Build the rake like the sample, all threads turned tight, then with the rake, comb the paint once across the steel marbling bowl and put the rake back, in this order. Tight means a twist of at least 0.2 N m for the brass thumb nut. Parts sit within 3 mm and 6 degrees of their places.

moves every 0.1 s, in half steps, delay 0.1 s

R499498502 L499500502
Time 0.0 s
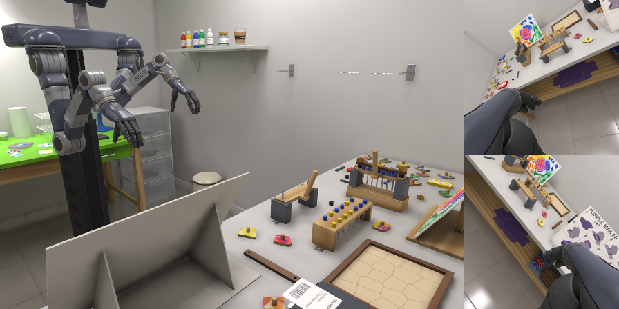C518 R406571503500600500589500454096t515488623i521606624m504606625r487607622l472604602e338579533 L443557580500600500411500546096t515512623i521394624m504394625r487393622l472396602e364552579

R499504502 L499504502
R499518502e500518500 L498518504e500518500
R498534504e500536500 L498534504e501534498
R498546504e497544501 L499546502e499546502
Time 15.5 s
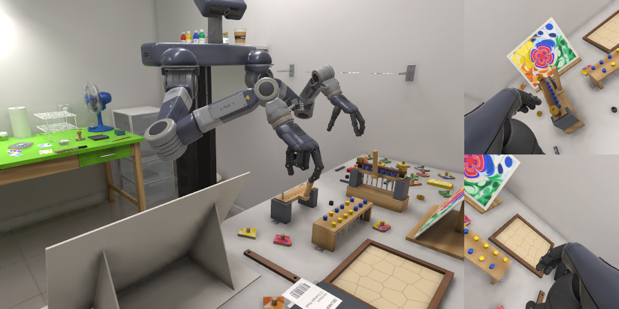C518 R549578436500600500572500430042t515518624i524573626m506576625r490540566l478539560e459555447 L605570533500600500429500570096t515512623i521394624m504394625r487393622l472396602e586560619

R586536495t500509500i500494500m500488500e571494508
R565548497501498498500t500510500i500494500m500495500
R538552499t500503500m500495500
R513546499499500497500t500504500
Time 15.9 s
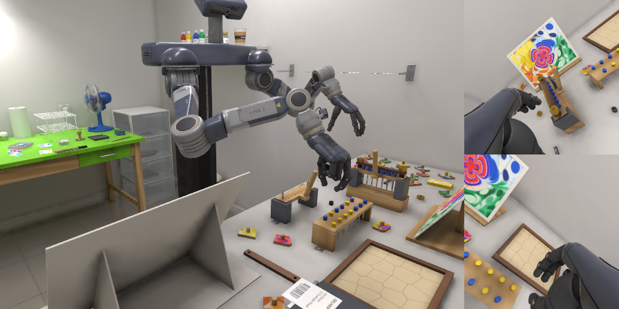C518 R567587435499600501573501431020t515529624i524563626m506564626r490540566l478539560e471555449 L606571534500600500429500570096t515512623i521394624m504394625r487393622l472396602e586560619

R500526500t500502499i500497499m500498499
R496508498t501509497i499495498m500495498r500500498l501500498
Rt500502500i500499500m500499500r500499500l501500500
Rt500505499i499498499m500497499r500500499l500500499
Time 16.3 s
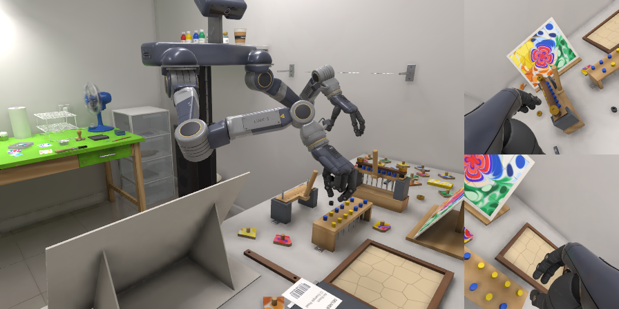C518 R567592435500600500572500431009t516535623i523558625m506560624r490540565l479539559e470557450 L605570534500600500429500570096t515512623i521394624m504394625r487393622l472396602e586560619

Rt500509498i499496499m500496499r500500497l500500498
Rt499498501i500502501m500502501r500500501l500500501
Ri501504501r500500502
R496498500r500500502
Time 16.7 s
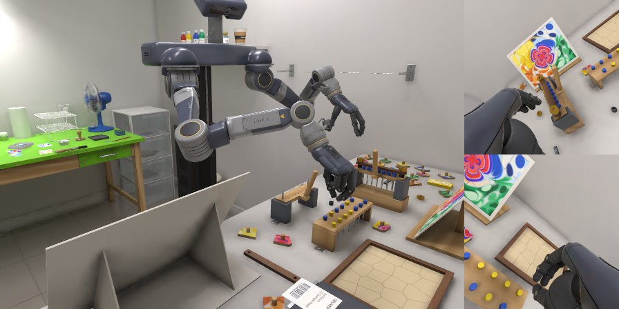C518 R568592435500600500572500431007t515537623i523558625m506559625r490540565l479539558e470557450 L605571534500600500429500570096t515512623i521394624m504394625r487393622l472396602e586560619

Rr500500501
hold
hold
R497516501
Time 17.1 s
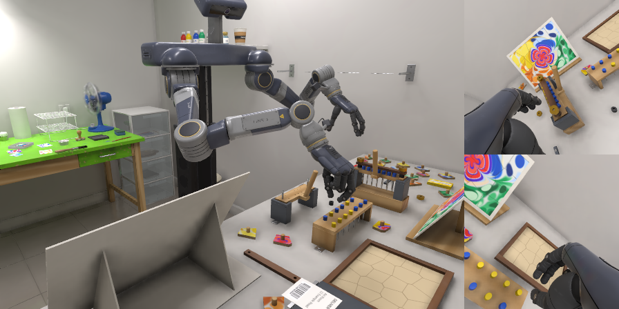C518 R567592434500600500572500431014t515533624i524561625m506562626r490540566l479539560e470557450 L605570534500600500429500570096t515512623i521394624m504394625r487393622l472396602e586560619

R497536501
R498554499e496518509
R498562499
R497558501
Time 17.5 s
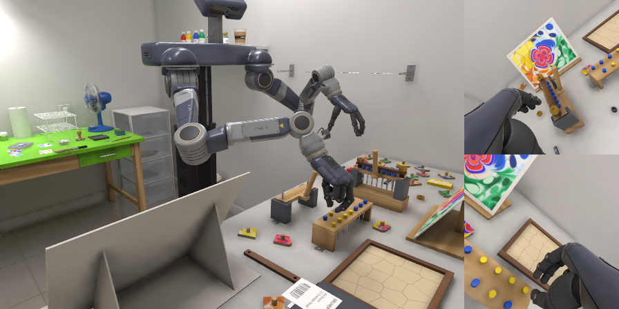C518 R567603434500600500572500431014t515533624i524561625m506562626r490540566l479539560e469561452 L605570534500600500429500570096t515512623i521394624m504394625r487393622l472396602e586560619

R497546501
R497534501
R497526501
R497514501
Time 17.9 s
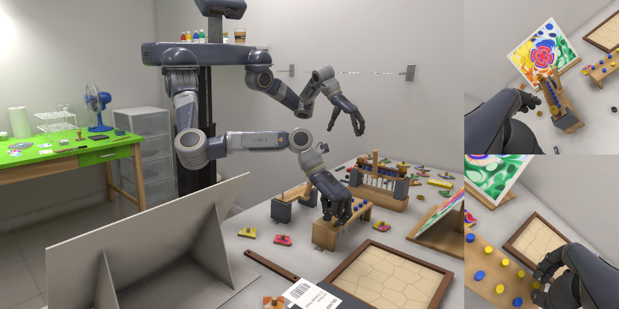C518 R567612434500600500572500431014t515533624i524561625m506562626r490540566l479539560e468565455 L605570534500600500429500570096t515512623i521394624m504394625r487393622l472396602e586560619

hold
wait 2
Rt500505500i500496500m500494500
hold
Rt500505500i500495500m500494500
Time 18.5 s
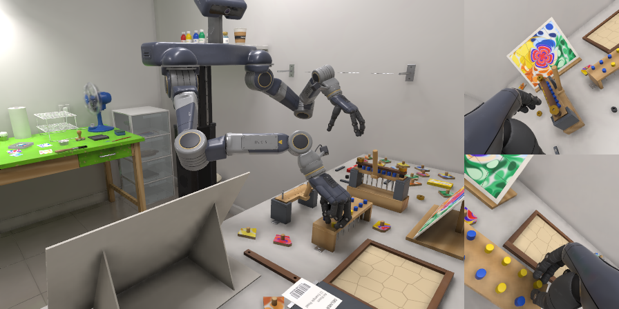C518 R567612434500600500572500431010t515535624i524559625m506559626r490540566l479539560e468565455 L605570534500600500429500570096t515512623i521394624m504394625r487393622l472396602e586560619

Rt500505500i500495500m500494499
Rt501500500i500497500m500499499
Rt501505498i499499499m500498498r500500499l500500499
Rt501510496i499498498m500497498r500500497l500500498
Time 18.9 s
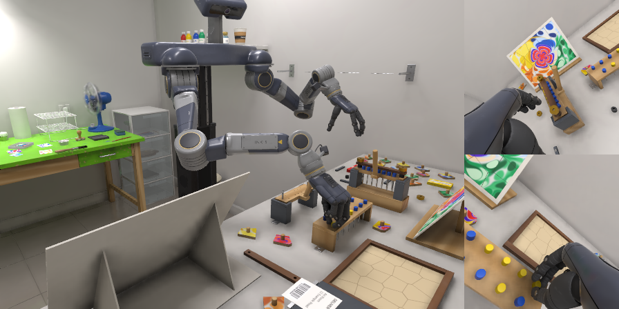C518 R567612434500600500572500431005t515536625i524556626m506555626r490540566l479539560e468565455 L605570534500600500429500570096t515512623i521394624m504394625r487393622l472396602e586560619

Rt501511496i499497498m500496498l501500497
R497488501t500507498r500500497
R497470501r500500497l501501497
R498446499i499495499r500500497e507474484
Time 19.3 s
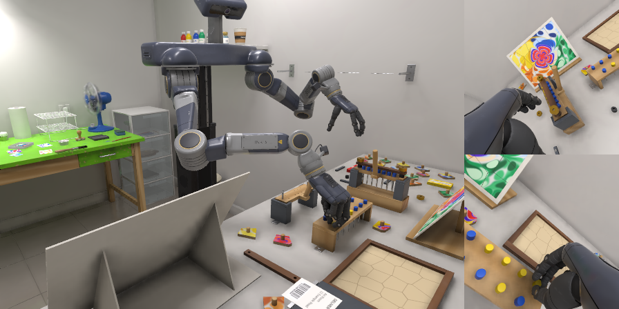C518 R567609434500600500572500431003t515538624i524557625m506555625r490540562l479539556e468565454 L605570533500600500429500570096t515512623i521394624m504394625r487393622l472396602e586560619

R497426501t500507498m500497499r500500497l500500498e509464480
R496410505r500500497l500500498e514460480
R493402510l500500498e511460481
R484416530t500508497r500501498l500501498e504472486
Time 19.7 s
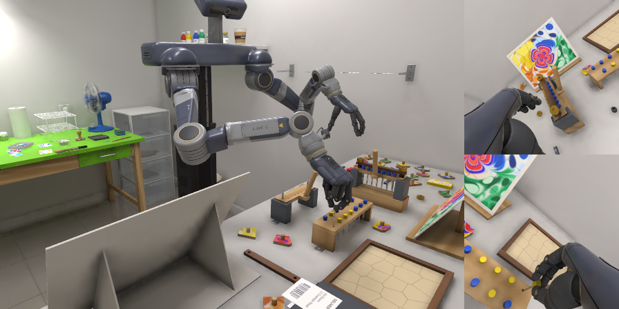C518 R567591435501600500572499431003t515538624i524557626m506555625r490540559l479540553e470557450 L605571534500600500429500570096t515512623i521394624m504394625r487393622l472396602e586560619

R467446559t501509497m500496498r500501498l500501498e492490494
R455474581t501510497i498495498e482510501
R449490589i498494498m499495498r500501499l500501499e483516503
R449498593l500501499e486518507
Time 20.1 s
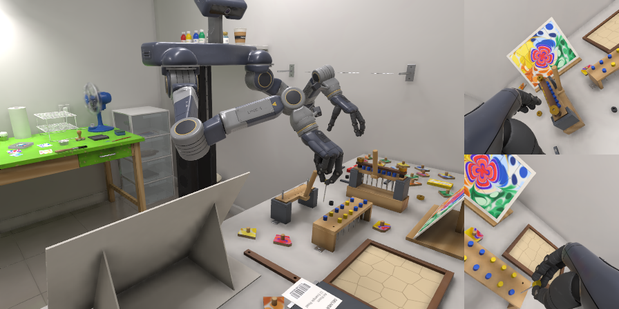C518 R558583451501600500572499431003t515538624i524557625m506555625r490541557l478541552e466557449 L605570534500600500429500570096t515512623i521394624m504394625r487393622l472396602e586560619

R450502591r499501499e491520509
R450502591m500496498r499501499e498520510
R449502593e506518511
R455510585e507520514
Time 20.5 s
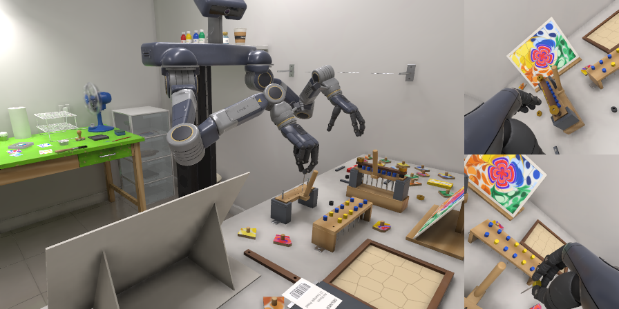C518 R548583470501600499572499431002t515539624i524557626m506554625r490542556l478542551e465561451 L605570534500600500429500570096t515512623i521394624m504394625r487393622l472396602e586560619

R461528572e502526516
R471542549e493526516
R486546522
R496536505
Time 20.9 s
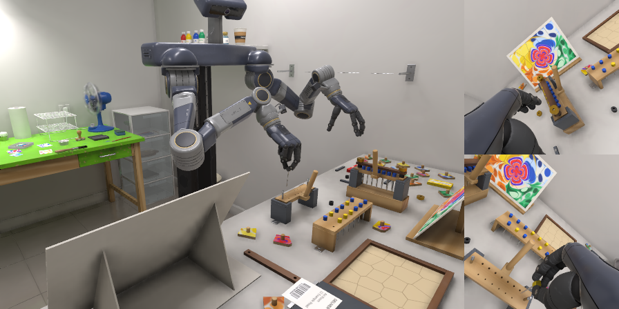C518 R542591481501600500572499431002t515539624i524557626m506554625r490542556l478542551e463567455 L605570534500600500429500570096t515512623i521394624m504394625r487393622l472396602e586560619

hold
hold
hold
R500500504
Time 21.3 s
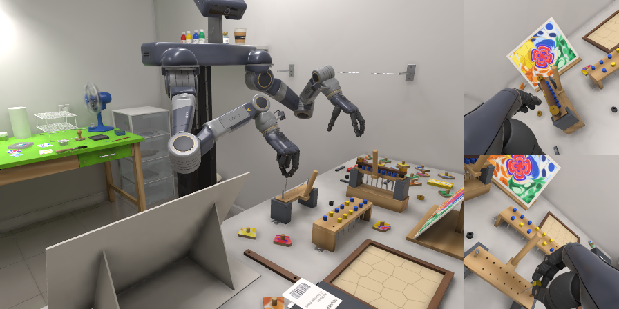C518 R542593481500600500572500431002t515539624i524557626m506554625r490542556l478542551e462568455 L605571534500600500429500570096t515512623i521394624m504394625r487393622l472396602e586560619

R500502504t500509497i499493497m500498499r500501500
hold
R499504502
R499508502t500508497i499495498
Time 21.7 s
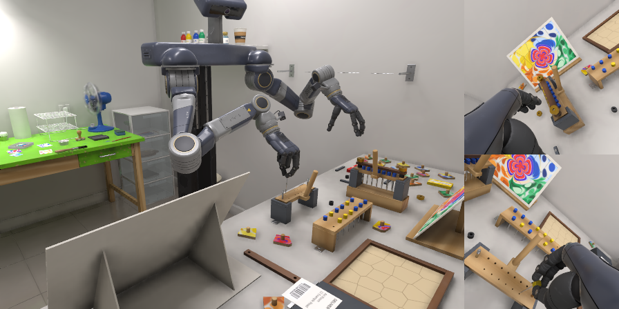C518 R542594482500600500572500431002t514539624i524556625m506555625r490543556l478542551e463568455 L605570534500600500429500570096t515512623i521394624m504394625r487393622l472396602e586560619

R497510501t500506498m500498500
R498510499
R498508499
R497506501m500497499
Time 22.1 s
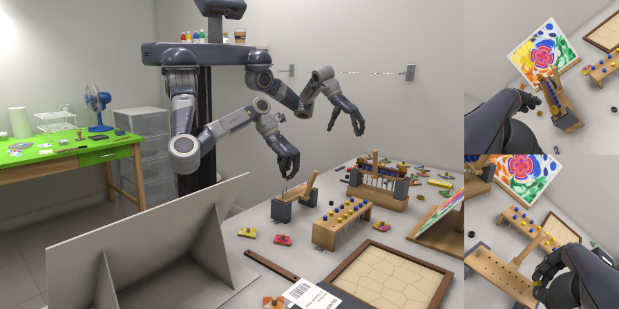C518 R542596482500600500572500431002t513539624i524556625m506555626r490543556l478542551e462569456 L605570534500600500429500570096t515512623i521394624m504394625r487393622l472396602e586560619

Rt502508497m500497498
Rt503506499m500498499
hold
Rm501500500
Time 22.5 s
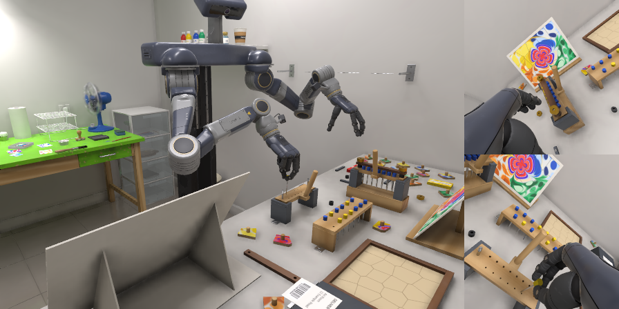C518 R542596482500600500572500431002t514539624i524557625m506554625r490543556l478542551e462569456 L605571534500600500429500570096t515512623i521394624m504394625r487393622l472396602e586560619

R497494501t502506498
R497488501
R498490499
hold
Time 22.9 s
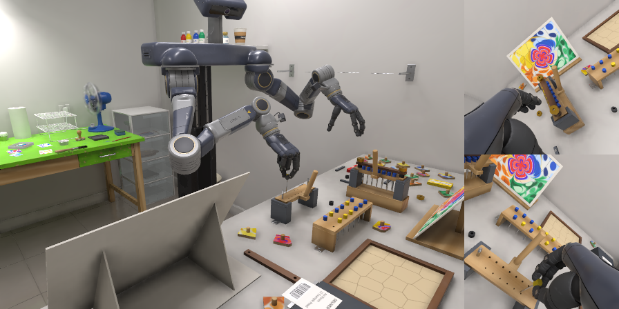C518 R542595482500600500572500431002t514539624i524557625m506554625r490543556l478542551e462569456 L605571534500600500429500570096t515512623i521394624m504394625r487393622l472396602e586560619

hold
R493500497
R492500494
R494502495
R496504498
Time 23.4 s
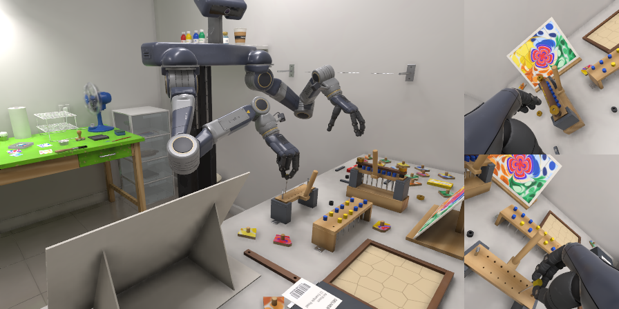C518 R542595481500600500572500431002t514539624i524557625m506554625r490543556l478542551e461569456 L605570534500600500429500570096t515512623i521394624m504394625r487393622l472396602e586560619

R498506499
R497506501
R497508501
R497508501
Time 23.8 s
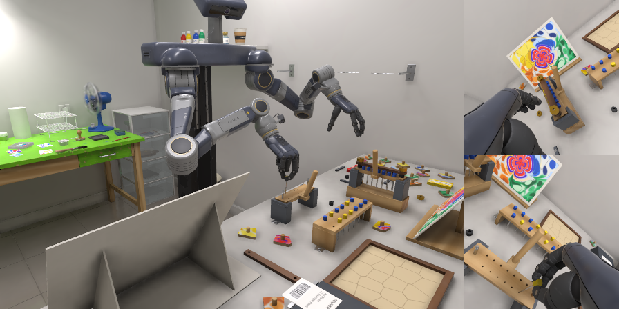C518 R542597480500600500572500431002t514539624i524557625m506554625r490543556l478542551e460570456 L605570534500600500429500570096t515512623i521394624m504394625r487393622l472396602e586560619

hold
hold
hold
R498514505t503506498i498494498e500500500
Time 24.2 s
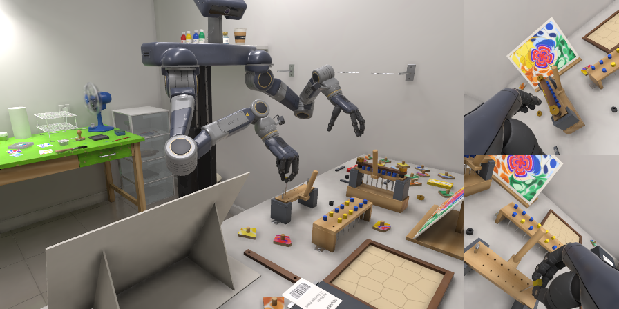C518 R542598481500600500572500431002t514539624i524557625m506554625r490543556l478542551e460570456 L605571534500600500429500570096t515512623i521394624m504394625r487393622l472396602e586560619

R499528508e496506505
R499540508e491512509
R499544508e489514510
R498540505
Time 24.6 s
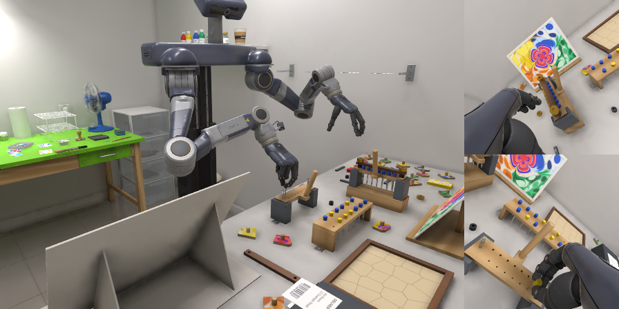C518 R542606482500600500572500431002t515538624i524557625m506554625r490543556l478542551e458572458 L605571534500600500429500570096t515512623i521394624m504394625r487393622l472396602e586560619

R497530503
R498518504t502508497i498493497
Rt502509497i498492497
Rt502510497m500499500
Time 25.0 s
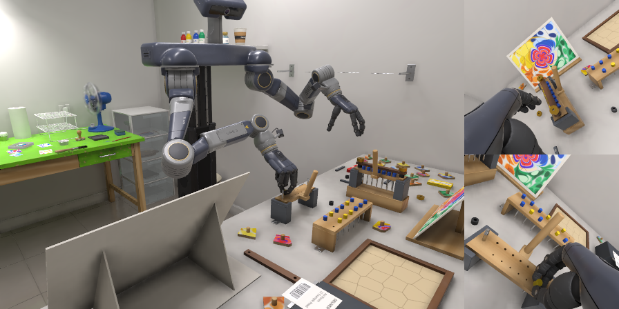C518 R541610482500600500572500431002t515538624i524557625m506553625r490543556l478542551e456573459 L605570533500600500429500570096t515512623i521394624m504394625r487393622l472396602e586560619

hold
Rt502508498i499494498
R499498502t501503499i500498499m500500499
R499496502t500499500i500501500m500501500
R499490502t500498500i500502500m500503500
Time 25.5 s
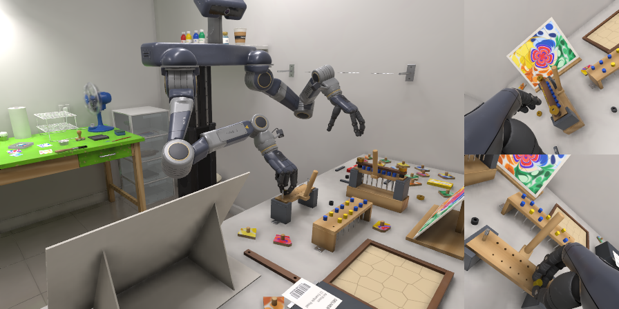C518 R541609482500600500572500431004t515537624i524558625m506554624r490543556l478542551e456573459 L605570533500600500429500570096t515512623i521394624m504394625r487393622l472396602e586560619

R499480502t500497500i499503500m500504500
R499460502t500497500i500503500
R499440502i500501500m500502500e524480487
R499420497m500504501r500499504l500499501e535468481
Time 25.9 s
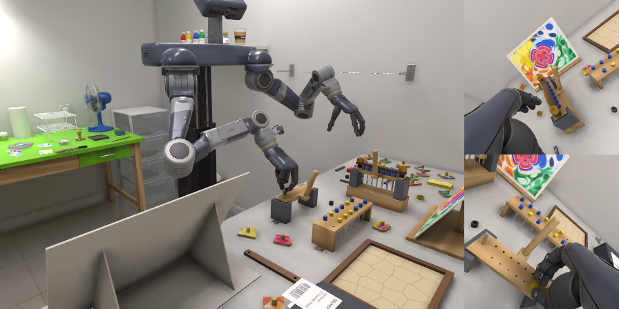C518 R542601482501600500572500431010t515534624i524561625m506558624r490543556l478542551e459571457 L605570534500600500429500570096t515512623i521394624m504394625r487393622l472396602e586560619

R504408491t500499500l501498505e540462479
R521420468r500497504l500499504e538460480
R541442444t500499500i500501500r500499505l500499503e529462480
R553468425r500499505l501498503e518468484
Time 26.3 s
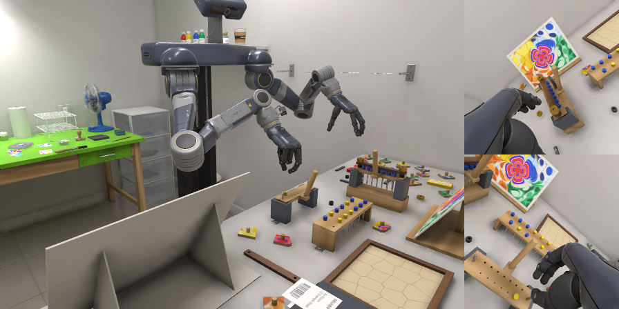C518 R547585476500600500572500431013t515533624i524561625m506561625r490540561l478540555e467563453 L605571534500600500429500570096t515512623i521394624m504394625r487393622l472396602e586560619

R559488419e514474489
R560498415r500500502l501499502e515478491
R561502413r500500501l500500501e520478494
R560504415r500500501l500501501e526478496
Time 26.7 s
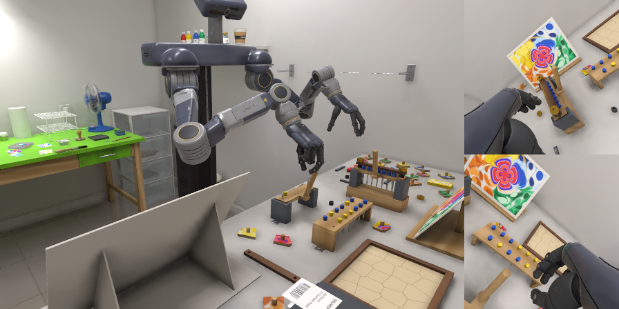C518 R560584457500600500572501431013t515533624i524562625m506561625r490540565l479538558e471557450 L605570533500600500429500570096t515512623i521394624m504394625r487393622l472396602e586560619

R559510417498502499500e529480500
R552536429l500501501e528494506
R539564443e517512512
R520586465l500500501e504528515
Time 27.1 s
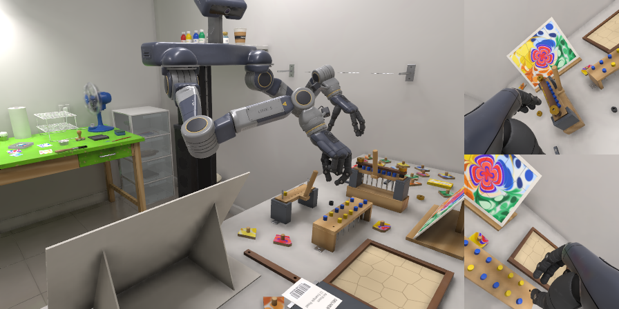C518 R571589443499600500572501431013t515533624i524562625m506561625r490540566l479539559e476556451 L605571534500600500429500570096t515512623i521394624m504394625r487393622l472396602e586560619

R506592487
R498580499
R497562501
R497544501
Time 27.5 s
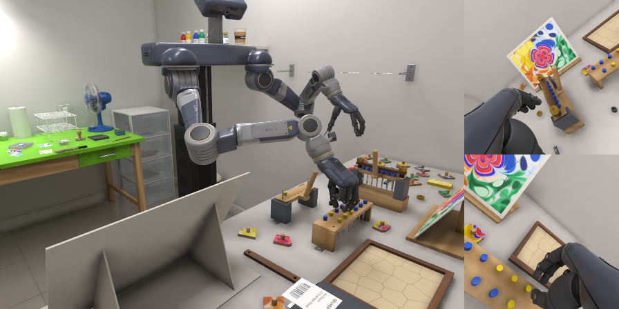C518 R573606440500600500572500430013t515533624i524562625m506561625r490540566l478539559e475563455 L605570534500600500429500570096t515512623i521394624m504394625r487393622l472396602e586560619

R497532501
R497518501
hold
hold
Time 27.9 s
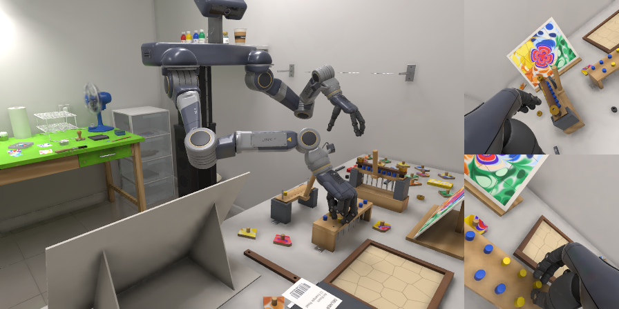C518 R573612440500600500572500430013t515533624i524562625m506561625r490540566l478539559e475565456 L605570534500600500429500570096t515512623i521394624m504394625r487393622l472396602e586560619

Rt500503500i500497500m500496500
Rt500504500i500496500m500495500
Rt500504500i500496500m500495500
Rt500504500i500496500m500495500
Rt500499500i500496500m500500499
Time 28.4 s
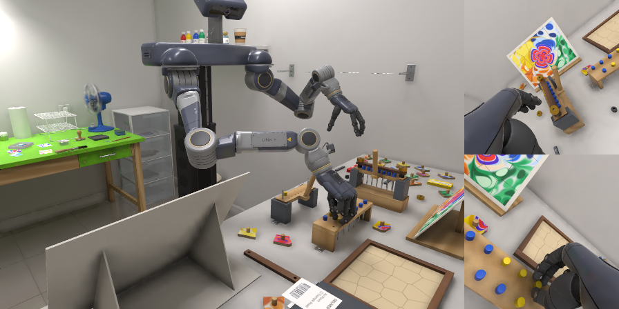C518 R573612440500600500572500430007t515536624i524558625m506557626r490540566l478539559e475565456 L605570534500600500429500570096t515512623i521394624m504394625r487393622l472396602e586560619

Ri500495500
Rt501504499i499499500m500497499
Rt501511497i499499499m500494499r500501498l501501498
R497496501t501509498i499501499m500495499r500500497
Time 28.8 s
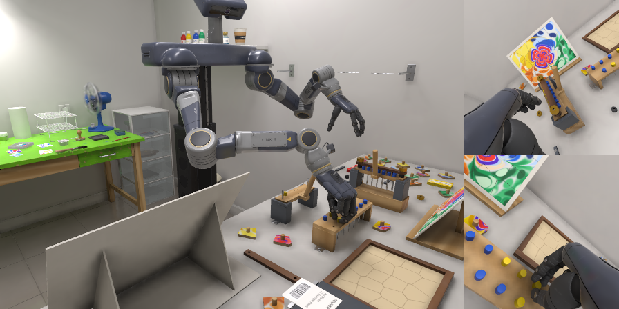C518 R573612440500600500572500430004t515536624i524556626m506555625r490540566l479539559e475565456 L605570534500600500429500570096t515512623i521394624m504394625r487393622l472396602e586560619

R497480501t501508498i499498499l501500497
R497458501i499496499m499496498r500500497l500500498e503480488
R498434499t500508498r500500497l500500498e506470483
R497418501i499496498r500500497l500500498e508464482
